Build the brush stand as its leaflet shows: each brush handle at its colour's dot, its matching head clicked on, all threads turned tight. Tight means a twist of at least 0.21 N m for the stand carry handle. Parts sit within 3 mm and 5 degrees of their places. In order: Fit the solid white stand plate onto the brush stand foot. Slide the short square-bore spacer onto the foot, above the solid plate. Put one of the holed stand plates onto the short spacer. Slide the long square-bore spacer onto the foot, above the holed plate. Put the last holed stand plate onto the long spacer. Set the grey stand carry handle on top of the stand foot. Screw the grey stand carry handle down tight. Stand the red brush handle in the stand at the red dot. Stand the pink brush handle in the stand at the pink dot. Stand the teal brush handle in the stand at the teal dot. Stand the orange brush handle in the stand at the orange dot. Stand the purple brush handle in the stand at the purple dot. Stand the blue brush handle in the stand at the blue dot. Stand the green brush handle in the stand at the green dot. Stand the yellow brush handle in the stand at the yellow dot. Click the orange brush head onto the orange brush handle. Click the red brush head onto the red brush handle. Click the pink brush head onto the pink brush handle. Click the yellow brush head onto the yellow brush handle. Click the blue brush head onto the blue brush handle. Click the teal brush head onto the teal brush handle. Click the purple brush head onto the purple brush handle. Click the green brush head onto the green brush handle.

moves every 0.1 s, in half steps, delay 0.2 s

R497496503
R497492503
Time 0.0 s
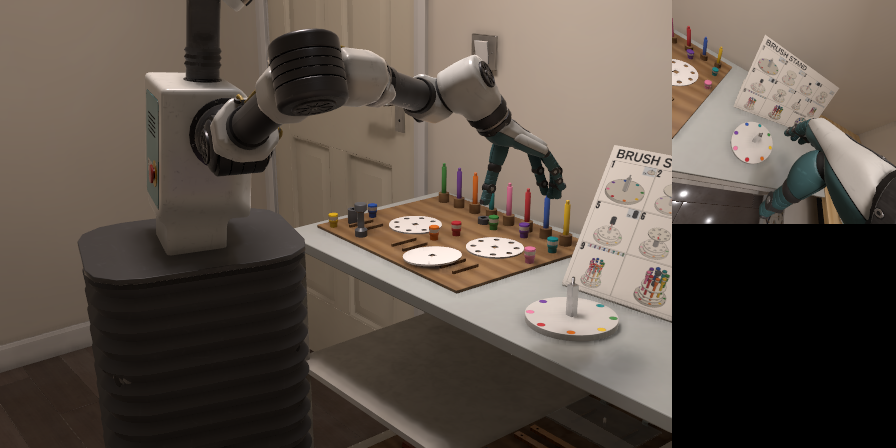C520 R573614592500600500594500533096t515488623i521606624m504606625r487607622l472604602e490551531

R499480501e497488497
R499464501e496466499
R496450501e494448503
R496444501e493438507
R497446503e494442508
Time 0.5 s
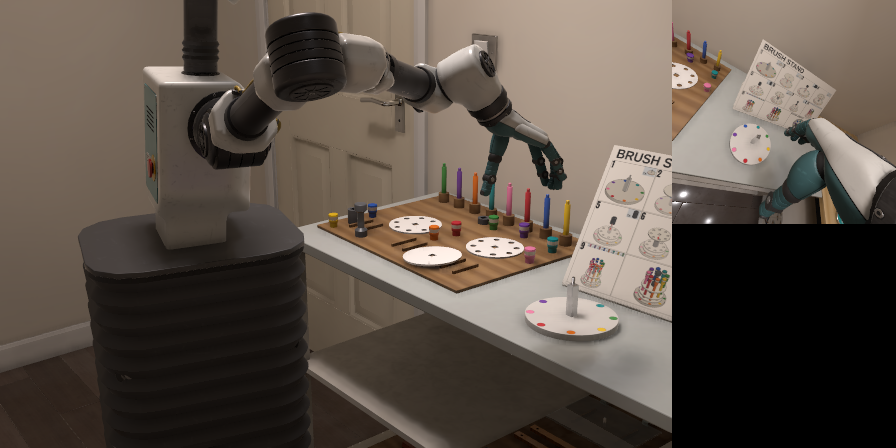C520 R573607592500600500594500533096t515488623i521606624m504606625r487607622l472604602e488542532

R500456503e499454504
R500462503500500500500e501460501
R500458503e500454503
R500458503e500454503
R499460504e501458501
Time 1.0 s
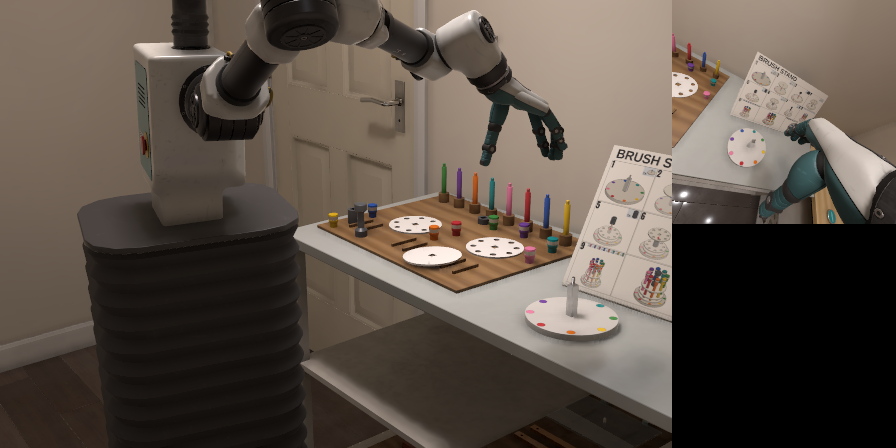C520 R573594592500600500594500533096t515488623i521606624m504606625r487607622l472604602e487526535

R500458503e501456501
R500458503e501456501
R500462503e503462497
R499472501e507472493
hold
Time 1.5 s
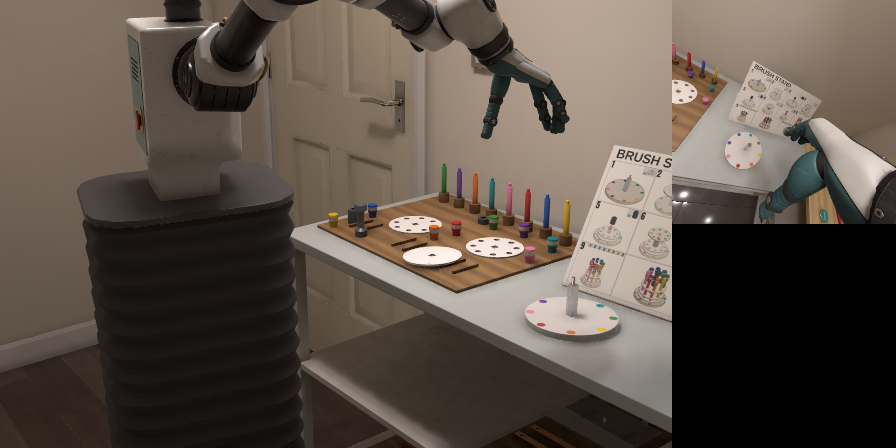C520 R573584592500600500594500533096t515488623i521606624m504606625r487607622l472604602e487512537

hold
R499502504
hold
hold
hold
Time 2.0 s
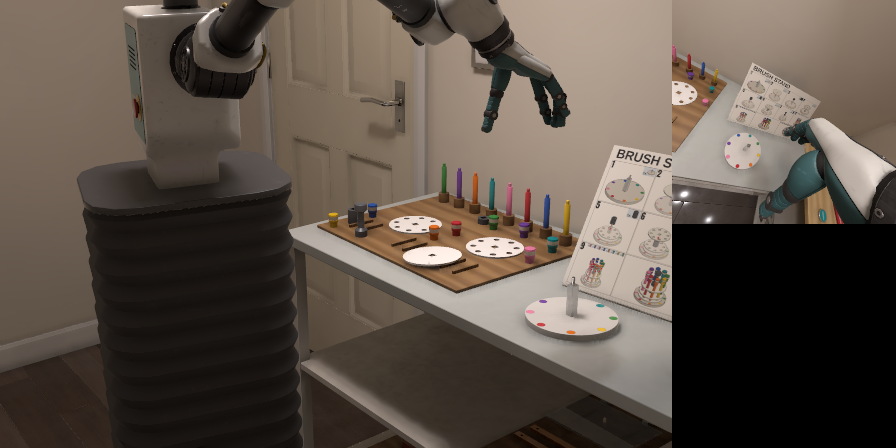C520 R573583592500600500594500533096t515488623i521606624m504606625r487607622l472604602e488510537

B500503506
B501509519
B501516535
B501523549
B502528559
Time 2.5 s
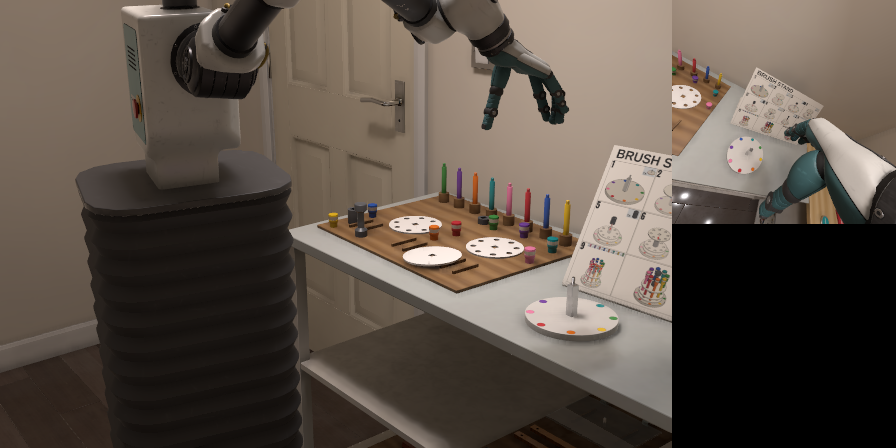C520 R575583602500600501592500539096t515488623i521606624m504606625r487607622l472604602e493510544

B502531565
B501532569
B501532568
B501530564
B501525555
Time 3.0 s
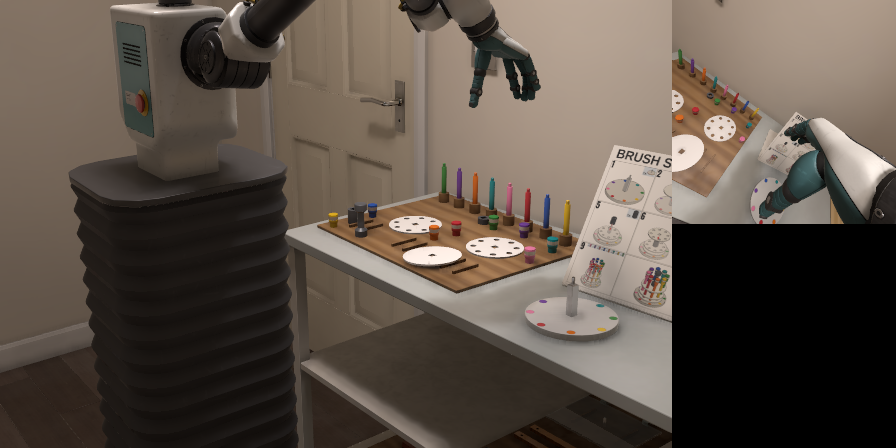C520 R573583655500600500580500560096t515488623i521606624m504606625r487607622l472604602e508510576

B501519542
B501513529
B501506513
hold
hold
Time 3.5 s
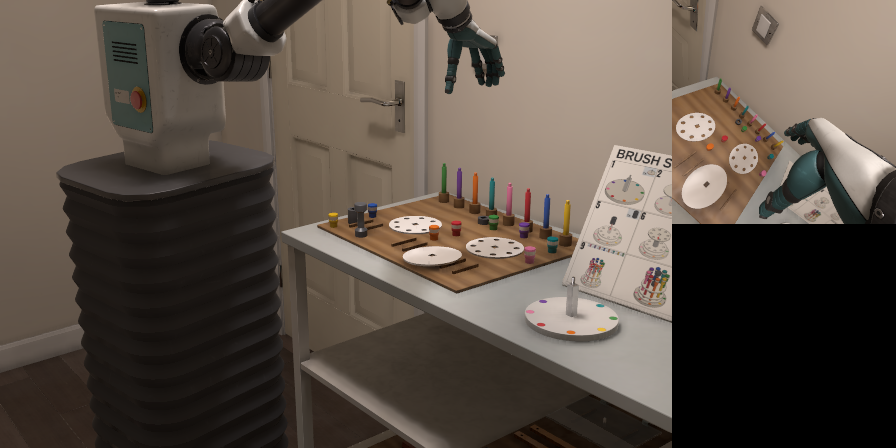C520 R566583684500600500571500571096t515488623i521606624m504606625r487607622l472604602e513511596

hold
hold
hold
R496496504
hold
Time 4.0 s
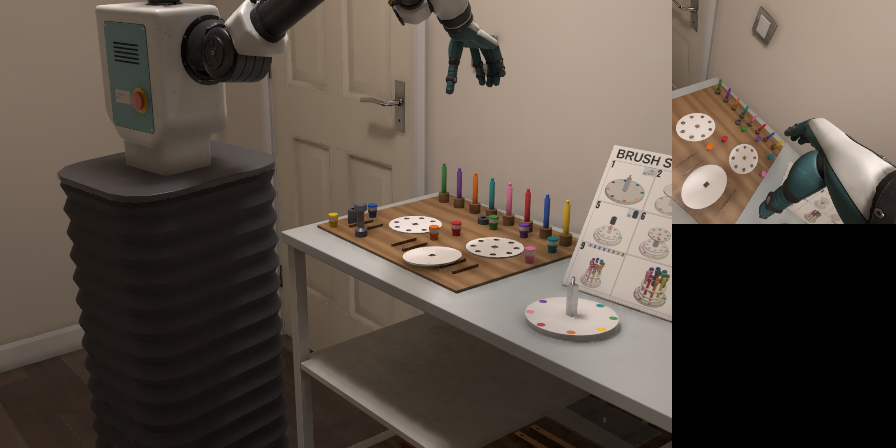C520 R566583683500600500571500571096t515488623i521606624m504606625r487607622l472604602e513510596

hold
hold
hold
R499498501
R500500500500498497500
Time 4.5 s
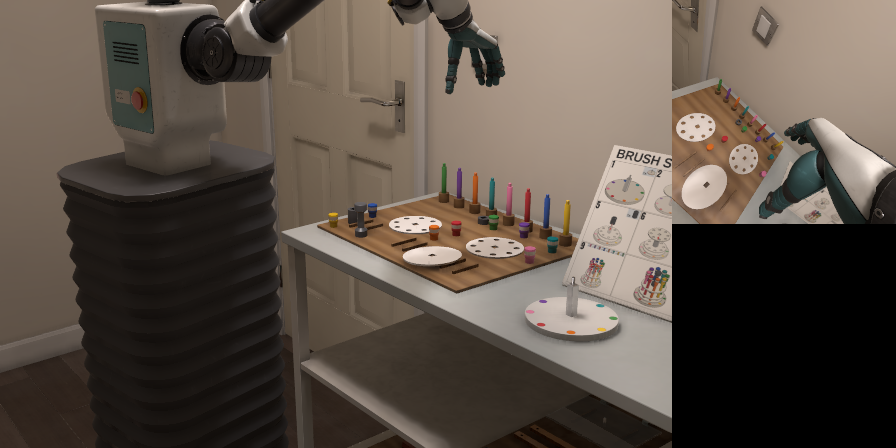C520 R566583683500600500571500571096t515488623i521606624m504606625r487607622l472604602e513510596

R503502497
R506504494
R507506493500498497500
R507508493501498496500
R507508493501498496500
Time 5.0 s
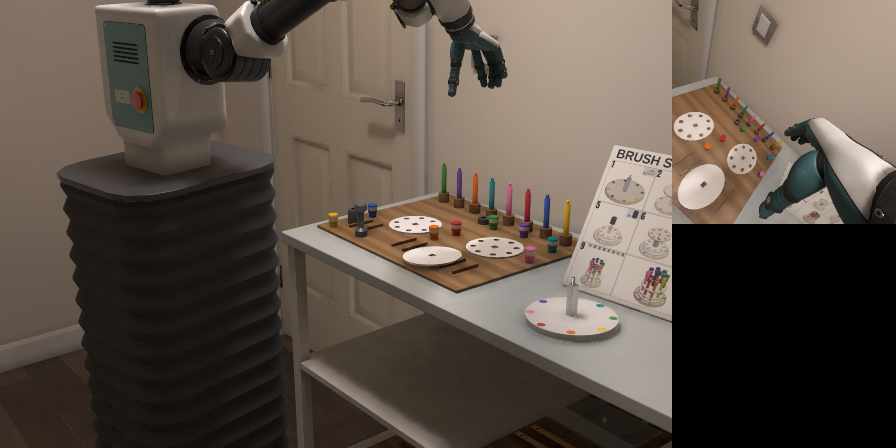C520 R568584681502600500570499572096t515488623i521606624m504606625r487607622l472604602e514515593

R509510492501498496500
R511512492503498494500
R513514490501498493500
R513516490501498493500
R513520490501498493500
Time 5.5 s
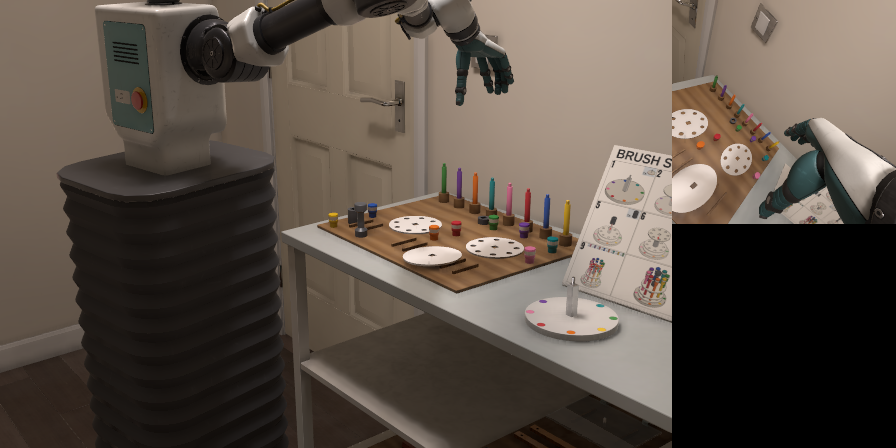C520 R571588678506600502568494573096t515488623i521606624m504606625r487607622l472604602e517528586

R513522490501498493500
R514524492503500492500
R513526493503502492500
R513528493503502492500
R511530494501502493500
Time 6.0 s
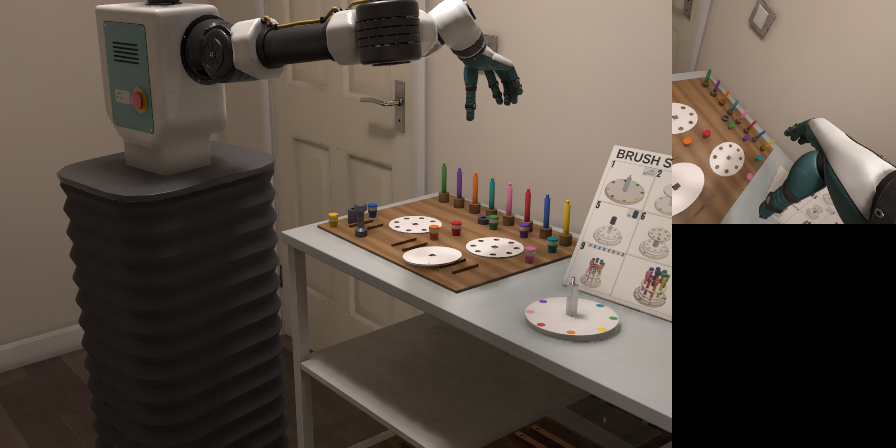C520 R576595675513599505567487573096t515488623i521606624m504606625r487607622l472604602e519549581

R510532496501504493500
R508532497501504493500e490604504
R506534500501506493500e483612511
R504536501501508493500e482604518
R503538503501508493500
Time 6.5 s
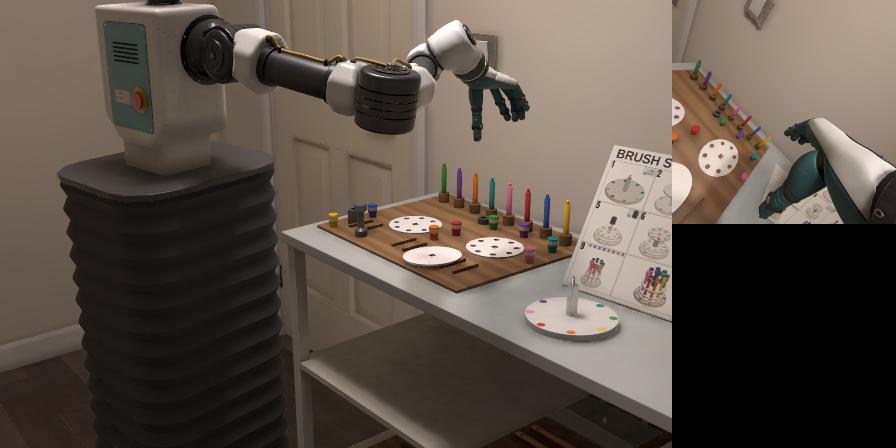C520 R579604673520598506569481570096t515488623i521606624m504606625r487607622l472604602e517575581

R499538504500508494500
R494538506500508497500
R491538508500510497500
R487538510499510499500
R484538513500510500500
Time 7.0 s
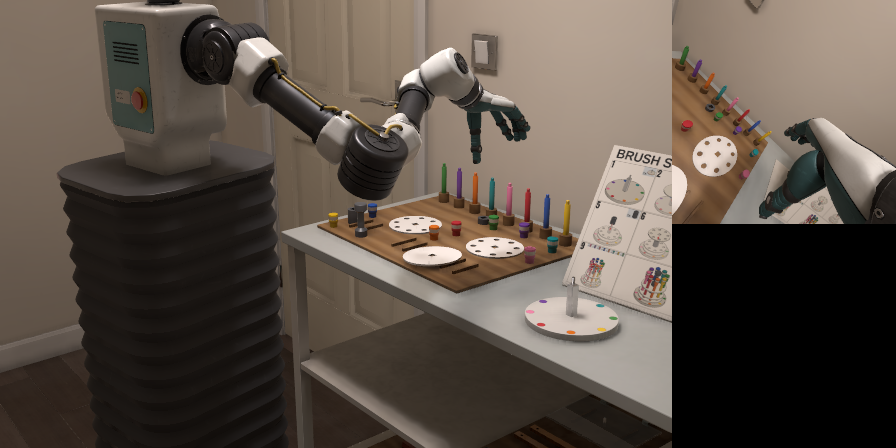C520 R579615674525597505573478564096t515488623i521606624m504606625r487607622l472604602e511601590

R482536513500512500500
R479534513499512501500
R476534516499510504500
R472532517497510506500
R469530517497510506500
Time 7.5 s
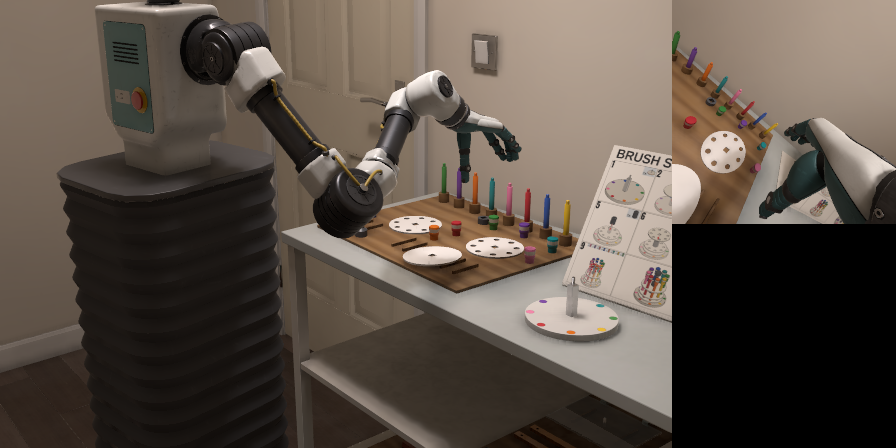C520 R574626677523597502580479556096t515488623i521606624m504606625r487607622l472604602e500621605

R467528518497510506500
R466524520499508507500
R465522518497508508500
R465520518497508508500
R466518520497508508500
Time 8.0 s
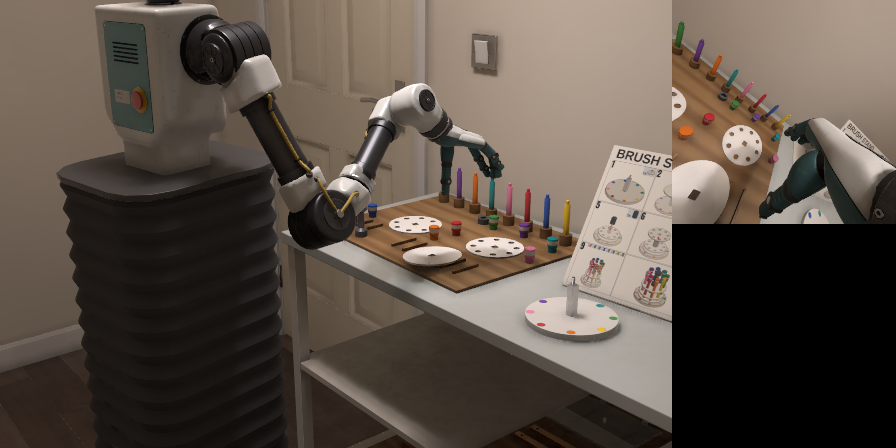C520 R565634681517599499586486549096t515488623i521606624m504606625r487607622l472604602e488632622

R467514518499506507500
R466512517499504507500
R467510515497504508500
R472506514499504507500
R473506513497504506500
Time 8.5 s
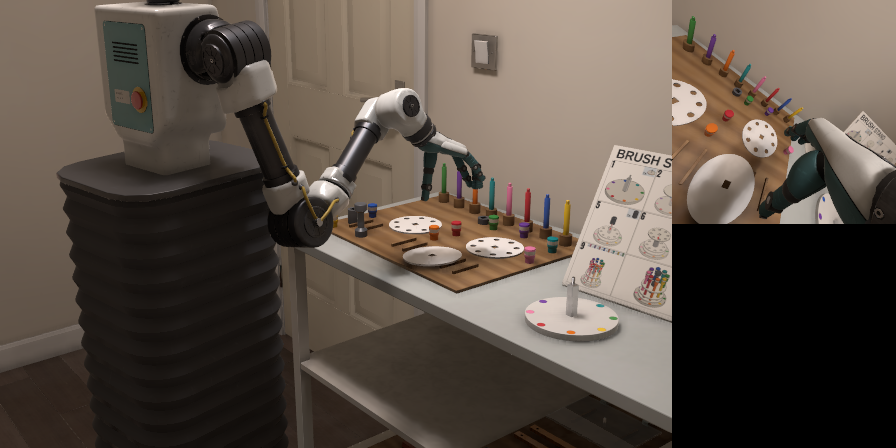C520 R556639686509600496589494545096t515488623i521606624m504606625r487607622l472604602e479637635

R477504511497504506500
R482502510499502504500
R484500507500502503500
R487500507500502503500
R492498506
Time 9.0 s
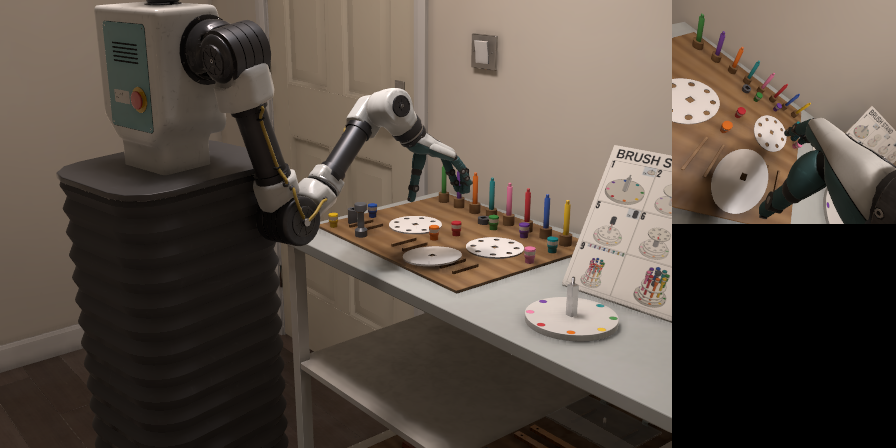C520 R550641689504600495591498542096t515488623i521606624m504606625r487607622l472604602e473637642

R496498501
hold
hold
hold
hold
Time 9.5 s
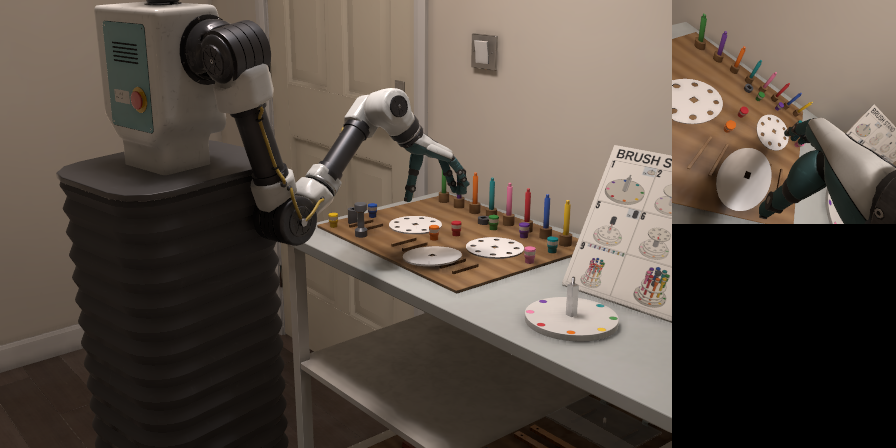C520 R550641689504600495591499542096t515488623i521606624m504606625r487607622l472604602e473638643

hold
R496494501
hold
hold
R497496503
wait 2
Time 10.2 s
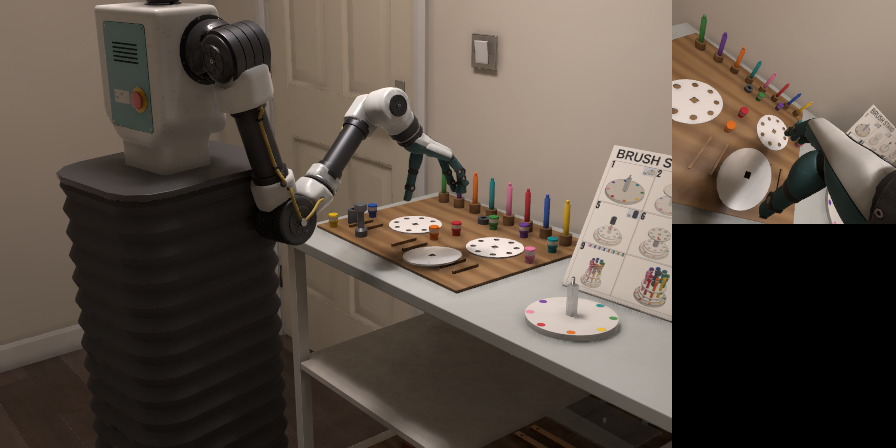C520 R549640689504600495591499542096t515488623i521606624m504606625r487607622l472604602e472637644

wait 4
R499498496
R497498492
hold
hold
hold
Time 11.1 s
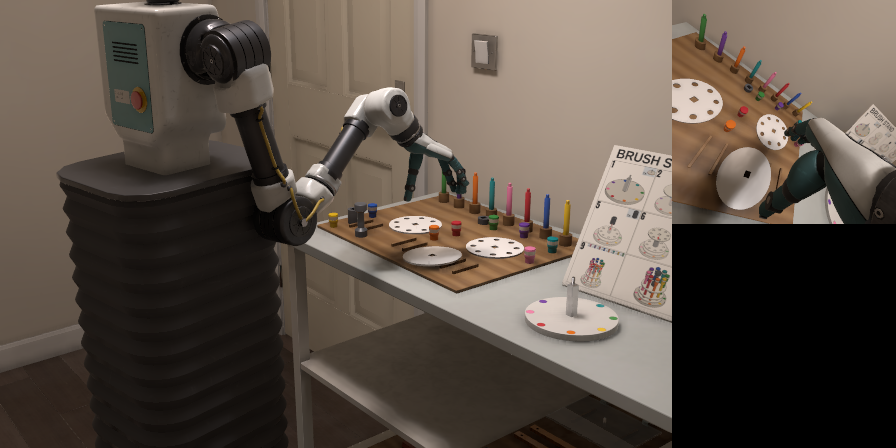C520 R549641688504600495591499542096t515488623i521606624m504606625r487607622l472604602e473638642

R499496501t500499500i500502500
Rt500493497i500508496m500504498r500502499
Rt500485492i500515491m500513493r500509495l500505497
Rt501480486i500521485m500518488r500517489l499512491
Rt498483487i500520485m500518486r500518487l499515488
Rt500489490i500512489m500512490r500512491l498515486
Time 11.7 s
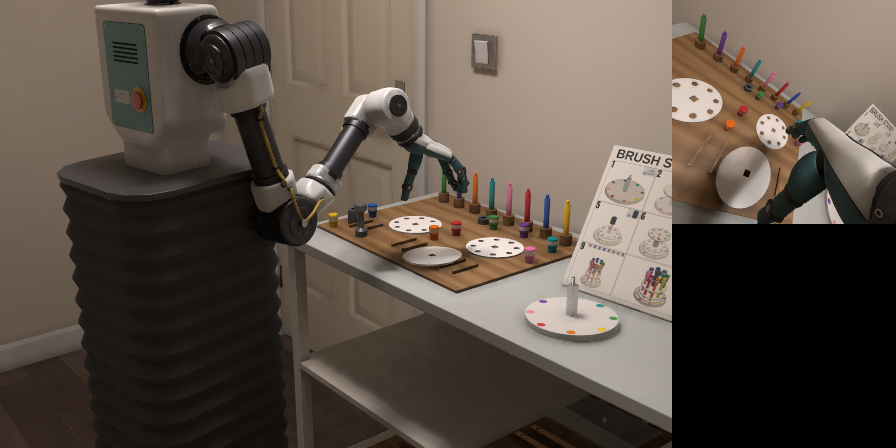C520 R549640688504600495591499542096t515474616i521619618m504618619r487615617l472609599e473638642

Ri500505494m500507494r500509492
Ri500501498l499506493
Rr500503497l499503496
R497510500t500505505i500495505m500495505r500495504l501497503
R497534500m500495505r500495504
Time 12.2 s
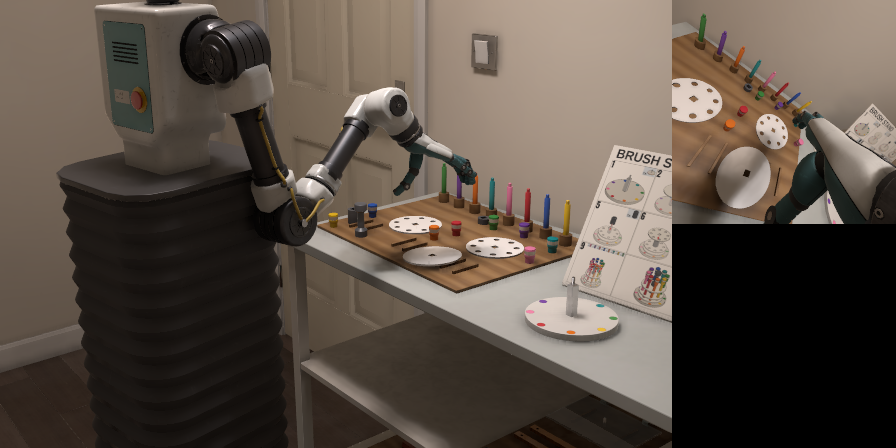C520 R549640688504600495591499542096t515463606i521630607m504630608r487631604l470624585e473638642

R497562500i500495504m500495504r500496504
R499582501t500502501m500498500r500498502
R497590500t500507504i500494503m500497501
R497586500500500500500t500501501i500499500m500499500
R497574500t500504502i500497502m500498501
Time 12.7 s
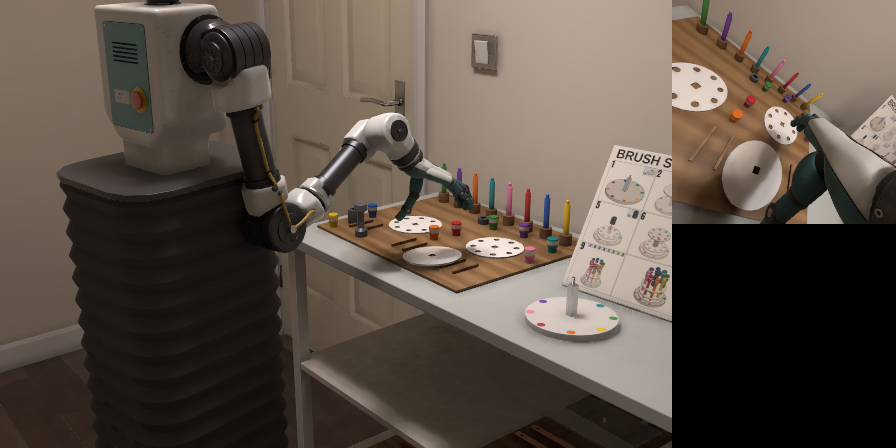C520 R549658688503600495591499542096t515470612i521623612m504624613r487625609l472618592e466639637

R497554503t500497498i500503499m500501500
R497530503t500498499
R499510501i500502499
hold
hold
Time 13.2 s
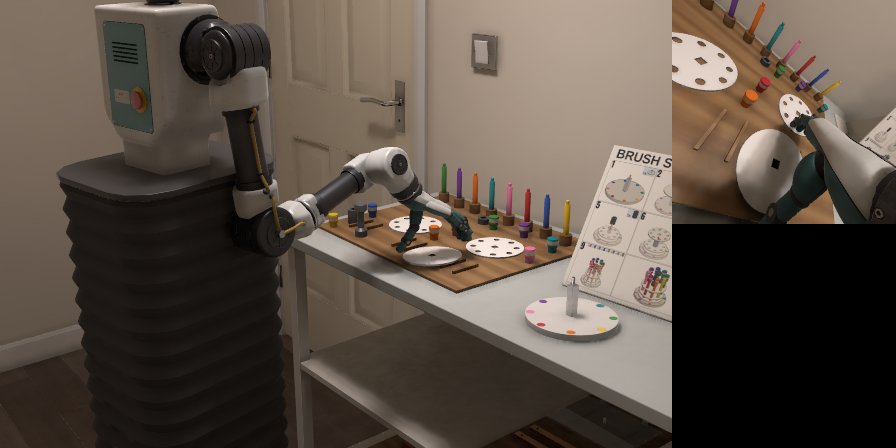C520 R549672688503600495591499542096t515470612i521624612m504624613r487625610l472618592e462640634

hold
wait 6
R499510501
R499522501
R499526501
R499522501
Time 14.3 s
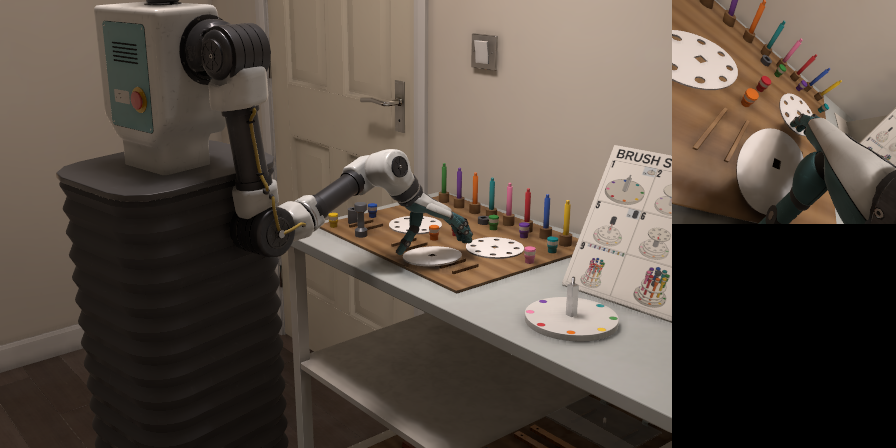C520 R549674688503600494591499542096t515470612i521624612m504624613r487625610l472618592e462640634

R499512501
hold
hold
Rt500504503i500494505m500494505r500494505l500494506
Rt500511507i500488509m500488509r500488509l500489509
Rt500512507i500487509m500488509r500488508l500495505
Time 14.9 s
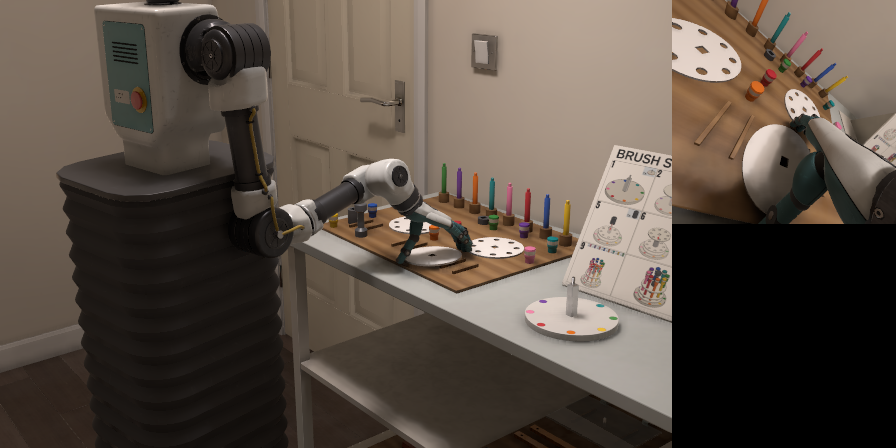C520 R549677688503600495591499542096t515470613i521623613m504623614r487624611l472616593e462640634

Ri500492505m500494504r500494504l500496503
Rt500499500i500497501m500491504r500495503
Rt500497497i500491503m500496500r500494503l500496502
R497504500499500501500t500500499i500490504r500494503l500497502
Rt500504501i500493503
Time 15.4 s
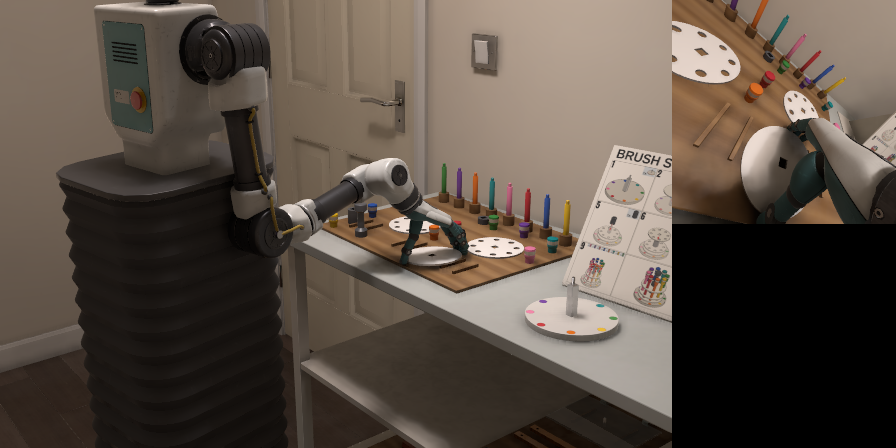C520 R549677688504600495591498542096t515474616i521614620m504616621r488610620l472606601e462640634

Rt500508504i500492504m500494503r500496501l500498502
R497500500t500508503r500499500
R497494500t499508503i499489505r500498501
R497486500t498508503i499488505
R499480501
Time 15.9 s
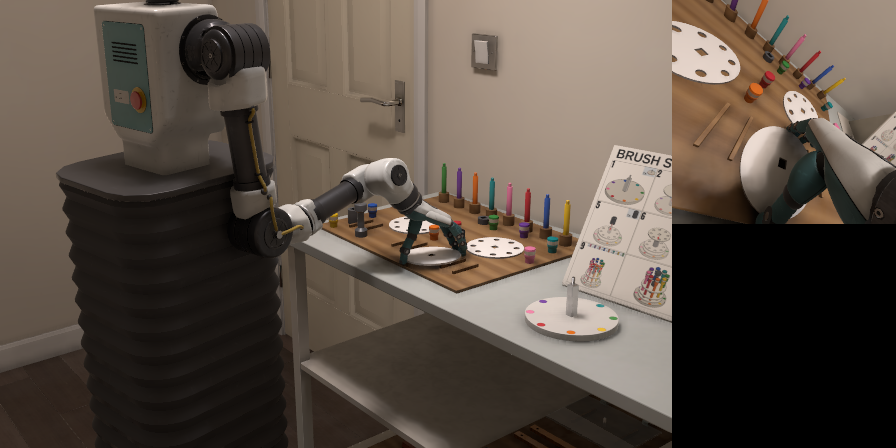C520 R549676688504600495591498542096t516478617i522614621m504614622r487609621l472602603e461640634

R499478501t498510503i499488504r501495501
R499484501
Rt500509503m500493502r500501499l500505497
Rt501497500i501507497m500499500r500506498
Rt501499501
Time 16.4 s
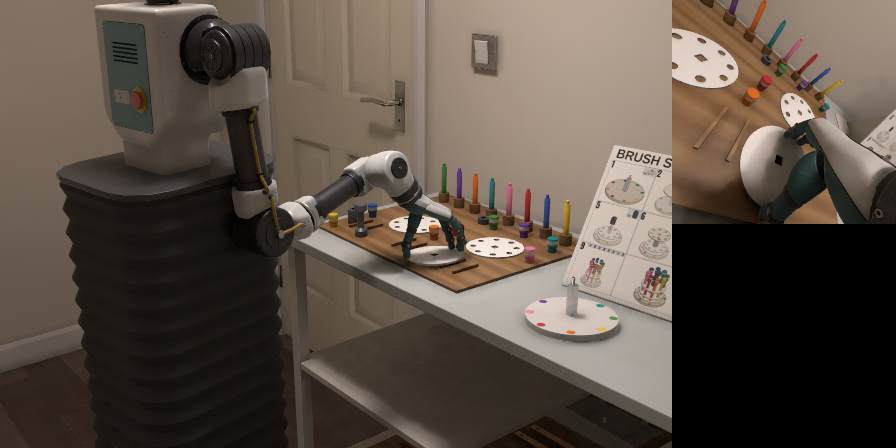C520 R549673688504600494591499542096t514487621i520601625m504609624r488604622l472603603e462640634

Rt500497500
Rm500501500
R499494501t500499500
R499486501
R499480501
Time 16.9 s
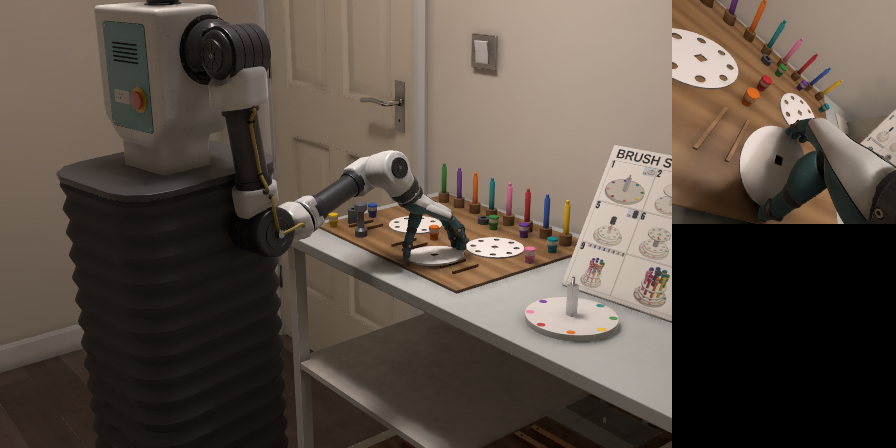C520 R549673688503600494591499542096t515485621i521609622m504610624r488610620l472607600e462640634

hold
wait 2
Rl500501499
Ri498500501m500490501r500496501
Rt500502501i496499501m500466494r499476500l501488505
Ri495497501m501440470r501441483l504458505
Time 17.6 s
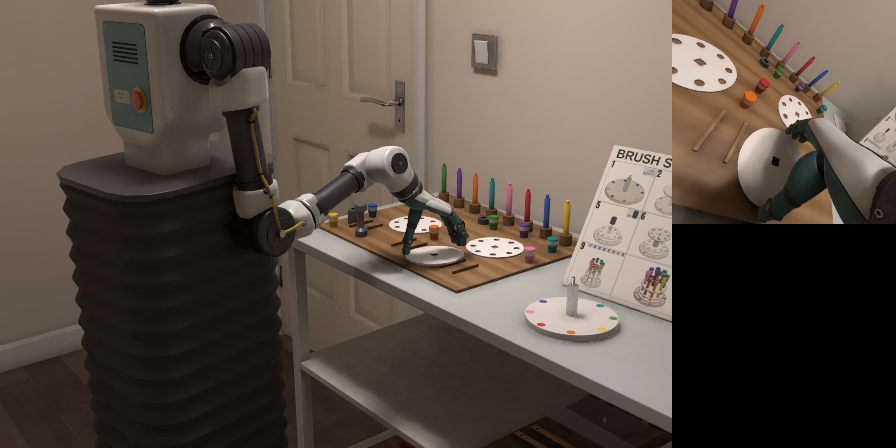C520 R549671688504600494591499542096t515485621i521609622m504609624r488610620l472607600e463640635

Rt500503501i496496501m502447453r502438457l507435483
Rt500502501m501471463r502459451l505447458
Rm501493483r501487464l503474458
Rm501498493l500496475
R499496501m501500495l500500492
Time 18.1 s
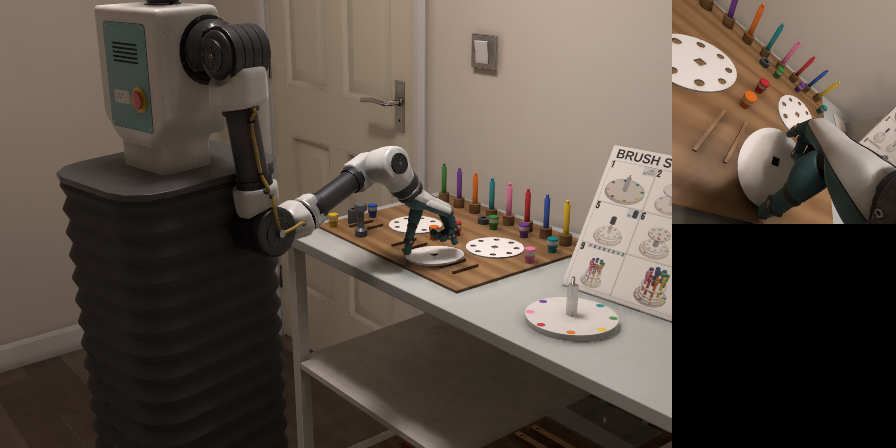C520 R549671688504600494591499542072t515487623i516605624m505544580r489540576l479539575e463640635

Rr501500498l500501497
hold
Rt500503501i500495501l501500499
R500498500500506500500t500512501i499482497
R504498499501512499500r500500499
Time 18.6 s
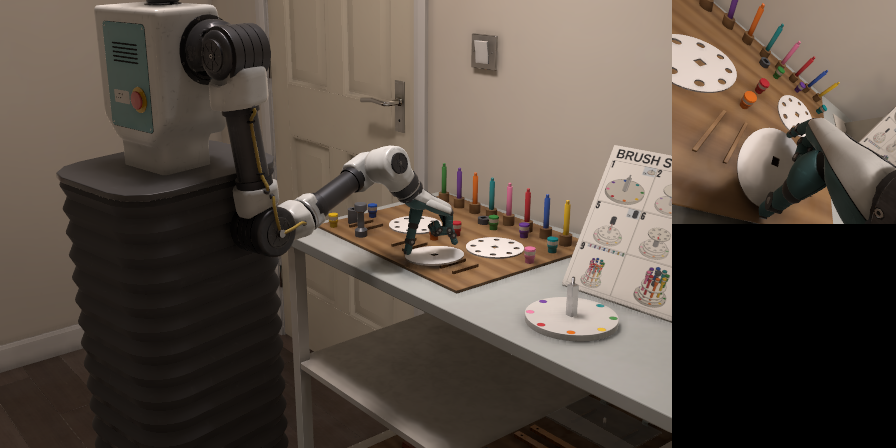C520 R549670688504600494591499542071t515488623i516604624m507544575r490540567l478539560e463640635

R508496497501520499500t500511500i500485489
R511496494501526499500t500509496i500494493
R511498494500530497500t500511490i500496493
R511498494500530497500t500505493
R513496496501530499500t499502494
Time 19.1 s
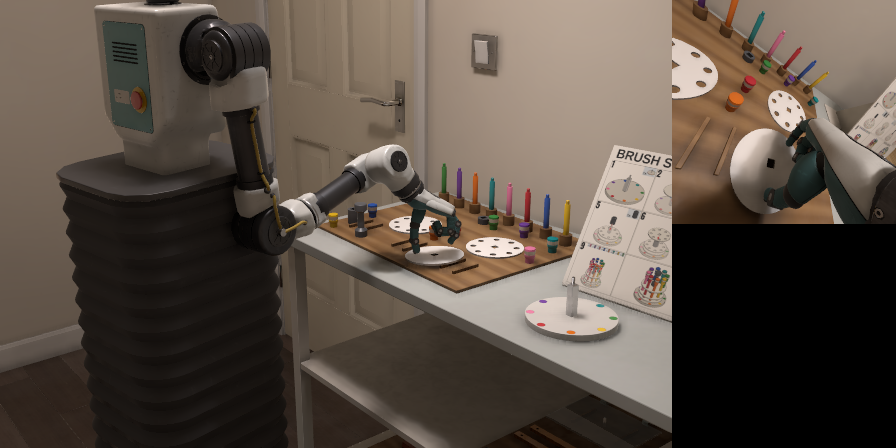C520 R552670687504600495597498523041t516507621i515582615m507544575r491540566l479539560e463640638

R513498496501530499500t499501499i500499500
R511498494499526499500t500506499i501495499m500500498r500501499l500501499
R510496496499522499500t500502497i501500500m500500499r499500500l500501500
R504498499501514499500t500503499i500498499r500500499
Rt500499497i499503501r500500501l500500501
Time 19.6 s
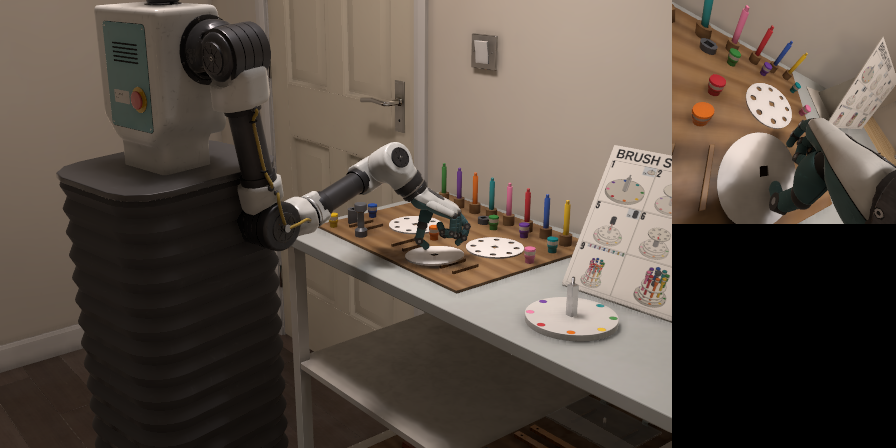C520 R555670685504600494600496497033t515513615i516579612m507544574r490540565l479539559e465639642

hold
hold
Ri500501500 B499502500
B495510500
B490522501
B486530501
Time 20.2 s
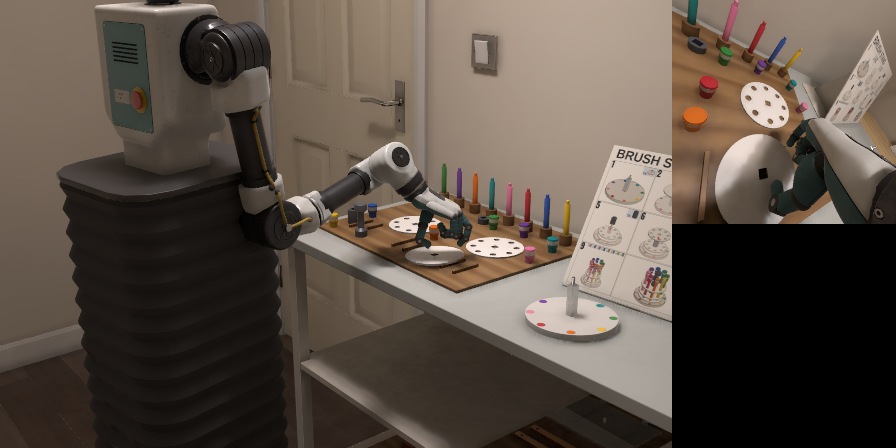C520 R555671685504600495600496495036t515512612i515582613m507544574r490540566l479539560e463639643

B485532501
B488526501
B493515500
hold
hold
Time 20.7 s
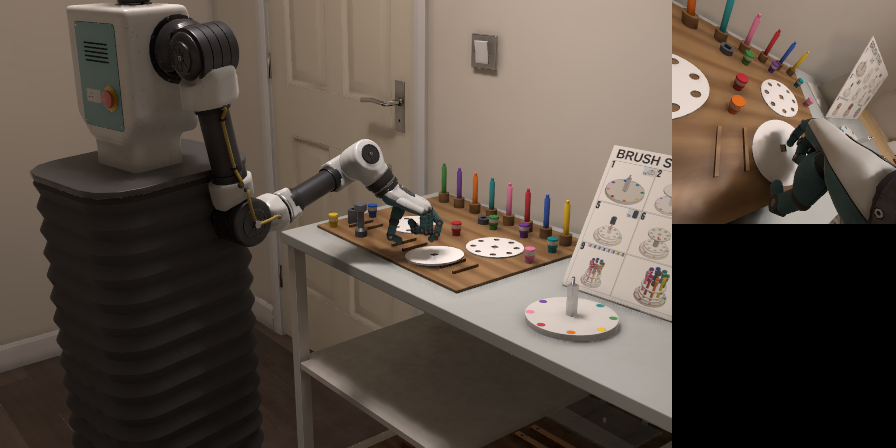C520 R538670692505600495600495495036t515512612i515582613m507544574r490540566l479539560e449639648

hold
hold
hold
hold
hold
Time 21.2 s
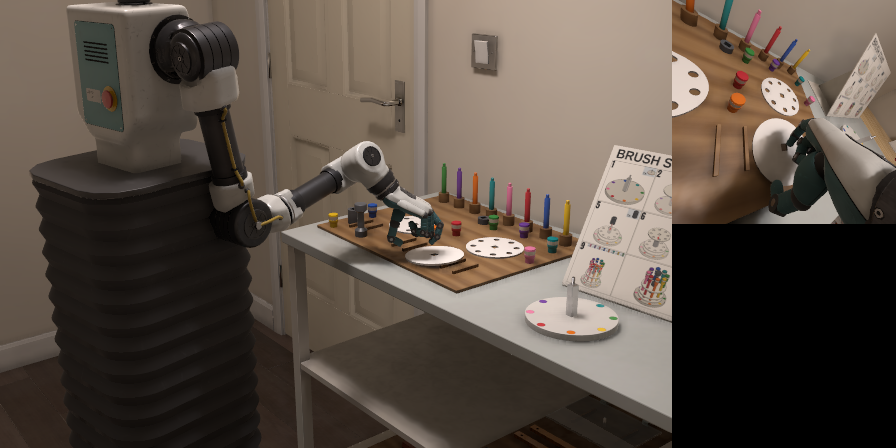C520 R540671691504600495600496495036t515512612i515582613m507544574r490540566l479539560e450639648

hold
hold
R503500500500506500500
R504502499500514500500
R508504497500518497500
